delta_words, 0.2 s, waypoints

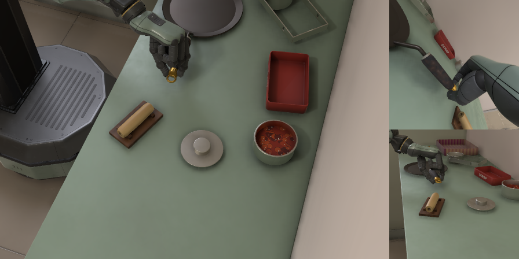R -51 1070 842, 13 87 -48, 92 -29 -26, 8, tips 20 36 148, 21 73 150, 8 54 76, -13 52 68. Camera 1122, 0 85 53, 100 0 0

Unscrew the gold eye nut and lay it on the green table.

R down 2 near 1 tipnear 3 tipright 12 close 8t501514496i502485495m500500501r500499500
